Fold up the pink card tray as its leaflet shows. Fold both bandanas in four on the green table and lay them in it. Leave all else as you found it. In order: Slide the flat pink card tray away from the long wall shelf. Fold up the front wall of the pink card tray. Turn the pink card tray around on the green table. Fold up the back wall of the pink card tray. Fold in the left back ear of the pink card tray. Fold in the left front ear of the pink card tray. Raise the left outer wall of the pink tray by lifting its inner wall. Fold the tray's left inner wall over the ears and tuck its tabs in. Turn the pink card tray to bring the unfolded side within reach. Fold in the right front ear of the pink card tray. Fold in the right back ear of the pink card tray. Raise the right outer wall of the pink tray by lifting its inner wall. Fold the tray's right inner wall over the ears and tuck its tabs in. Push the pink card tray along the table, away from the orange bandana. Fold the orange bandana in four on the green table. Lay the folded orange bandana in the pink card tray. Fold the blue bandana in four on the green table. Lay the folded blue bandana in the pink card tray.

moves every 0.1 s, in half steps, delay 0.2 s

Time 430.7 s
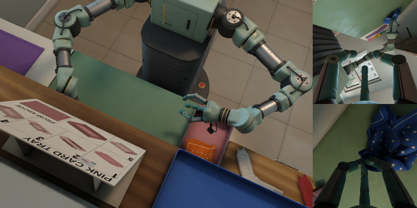C567 R418780339502587451495549587000t500492647i508504647m495502647e409725438 L532752356415534540457500410044t500530647i526485647m474485646e640731372

R510490507
hold
hold
hold
hold
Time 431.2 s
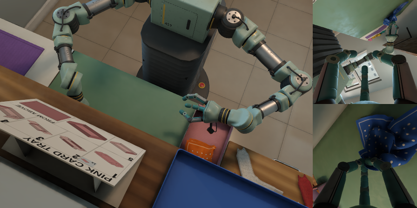C567 R422776342502587451495549587000t500492647i508504647m495502647e408723440 L532752356415534540457500410044t500530647i526485647m474485646e640731372

R499498502
R498498499
hold
hold
hold
R515486514
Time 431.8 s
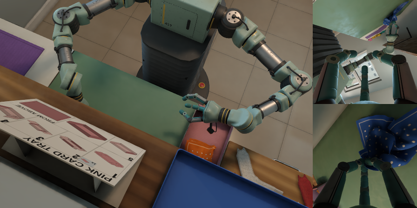C567 R422777341502587451495549587000t500492647i508504647m495502647e408723440 L532752356415534540457500410044t500530647i526485647m474485646e640731372

R529476526
R539464533502500501500
R545462536504500500500
R547456535504500500500
R548456538505500498500
